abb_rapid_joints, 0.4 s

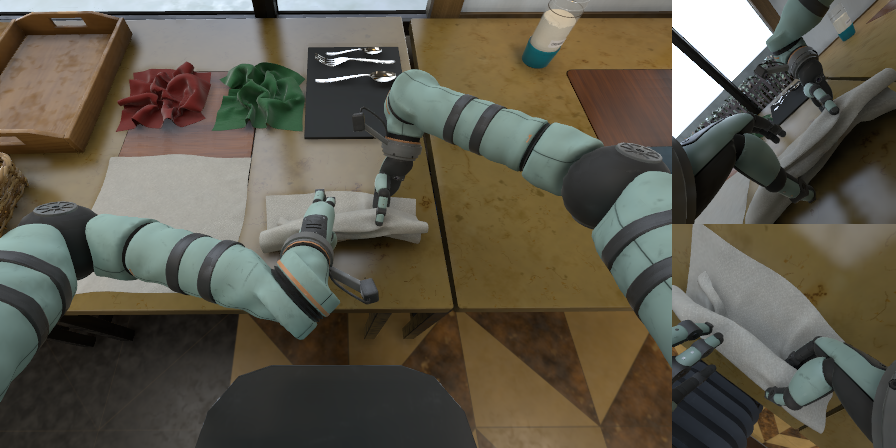R joints 73 30 -68 62 151 -125 99, 424 -72 46, -97 20 -17, 18 0 -98, 12, tips 13 22 105, 18 47 106, 4 45 105. L joints 61 31 -80 130 45 -131 147, 403 12 65, 30 -10 -95, -96 -1 -30, 74, tips 13 4 105, 18 -82 105, 3 -82 105. Torso joints 194. Base. Head 0 52. Camera 164 0 543, 46 0 -89, 0 -100 0
T_ROB_R: MoveAbsJ [72.7,30.1,-68.4,62.2,151.3,-124.9,99.4], vmax, fine, tool0;
T_ROB_R: g_MoveTo 11.6;
T_ROB_R: Set_thumb [13.4,22.2,104.5];
T_ROB_R: Set_index [17.6,47.4,106.0];
T_ROB_R: Set_middle [3.8,45.3,105.0];
T_ROB_L: MoveAbsJ [60.7,30.8,-80.2,129.6,45.4,-131.3,146.5], vmax, fine, tool0;
T_ROB_L: g_MoveTo 73.6;
T_ROB_L: Set_thumb [12.9,3.8,104.5];
T_ROB_L: Set_index [17.9,-82.4,105.2];
T_ROB_L: Set_middle [2.9,-82.4,105.0];
Set_torso [193.5];
Set_base [0.0,0.0,0.0];
Set_head [0.1,51.5];

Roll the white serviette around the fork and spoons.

T_ROB_R: MoveAbsJ [72.3,29.8,-68.3,61.8,150.8,-124.7,98.9], vmax, fine, tool0;
T_ROB_R: g_MoveTo 0.4;
T_ROB_R: Set_thumb [14.0,36.1,100.9];
T_ROB_R: Set_index [16.9,36.8,101.9];
T_ROB_R: Set_middle [3.9,42.2,103.6];
T_ROB_L: MoveAbsJ [61.8,30.3,-83.3,126.0,41.9,-126.4,146.5], vmax, fine, tool0;
T_ROB_L: g_MoveTo 73.4;
T_ROB_L: Set_index [17.8,-82.6,105.1];
T_ROB_L: Set_middle [3.0,-82.6,105.0];
Set_base [0.3,0.0,0.0];
